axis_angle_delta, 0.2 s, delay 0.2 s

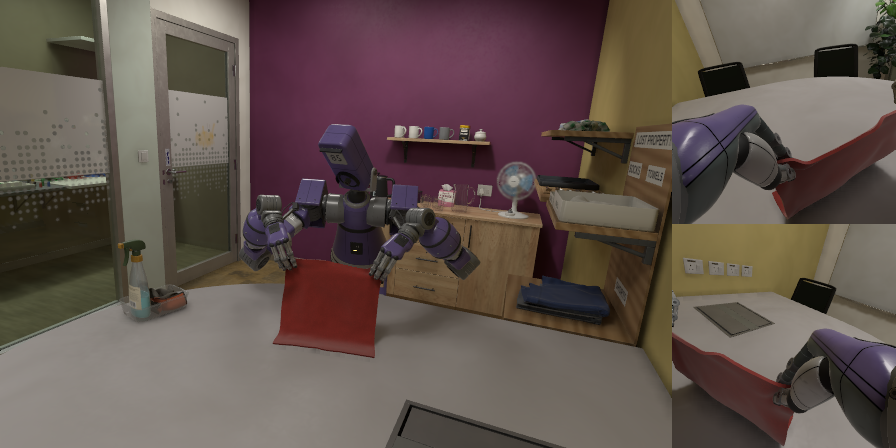R 562 -130 214, 5 41 -91, 97 20 15, 0, tips 14 39 125, 22 50 126, 4 48 126, -13 47 122. L 562 123 214, 6 -46 -89, -97 17 -16, 0, tips 15 -39 124, 22 -52 126, 4 -51 127, -12 -47 122. Base. Camera 1701 204 617, -96 -17 -22, -19 98 4

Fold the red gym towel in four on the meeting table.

right position: -3.0 -0.1 -3.5; rotation: -0.25 0.97 -0.04 3.7; gripper: 0.0; thumb: 0.6 4.0 -2.3; index: -0.4 -2.5 -1.3; middle: 0.2 -1.3 -0.8; ring: 0.0 0.0 0.0
left position: -2.9 0.1 -3.6; rotation: 0.13 0.99 -0.09 3.5; thumb: 0.6 -4.1 -2.3; index: -0.4 2.7 -1.4; middle: 0.2 1.5 -0.9; ring: 0.0 -0.1 0.0
base: 0.0 0.0 0.0
